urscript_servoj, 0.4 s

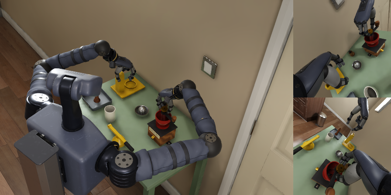R joints 92 35 -89 88 110 -60 -32, 559 -61 205, 0 0 -100, 18 98 0, 35, tips 15 22 124, 24 71 125, 6 71 125, -10 40 66, -21 39 59. L joints 72 50 -52 109 72 -81 20, 551 185 258, 0 0 -100, -85 53 0, 40, tips 14 -19 124, 23 -74 125, 6 -74 125, -10 -41 66, -21 -40 59. Torso joints 679. Base. Camera -521 -722 1449, 59 42 -68, 62 -78 5
servoj([1.6095, 0.6158, -1.5606, 1.5346, 1.9188, -1.0393, -0.5499]) # right
rq_move(163) # right
set_thumb([0.015, 0.022, 0.124]) # right
set_index([0.024, 0.071, 0.125]) # right
set_middle([0.006, 0.071, 0.125]) # right
set_ring([-0.010, 0.040, 0.066]) # right
set_little([-0.021, 0.039, 0.059]) # right
servoj([1.2508, 0.8721, -0.9142, 1.8951, 1.2632, -1.4094, 0.3505]) # left
rq_move(148) # left
set_thumb([0.014, -0.019, 0.124]) # left
set_index([0.023, -0.074, 0.125]) # left
set_middle([0.006, -0.074, 0.125]) # left
set_ring([-0.010, -0.041, 0.066]) # left
set_little([-0.021, -0.040, 0.059]) # left
set_torso([0.679])
set_base([0.000, 0.000, 0.0000])

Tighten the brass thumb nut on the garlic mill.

servoj([1.5259, 0.3291, -1.3936, 1.0384, 2.0990, -1.6675, -1.4997]) # right
rq_move(188) # right
set_thumb([0.015, 0.027, 0.124]) # right
set_index([0.024, 0.067, 0.125]) # right
set_middle([0.006, 0.066, 0.125]) # right
set_little([-0.022, 0.039, 0.059]) # right
servoj([1.2556, 0.8718, -0.9125, 1.8948, 1.2671, -1.4143, 0.3507]) # left
set_thumb([0.015, -0.018, 0.124]) # left
set_torso([0.676])
set_base([0.000, 0.000, 0.0001])
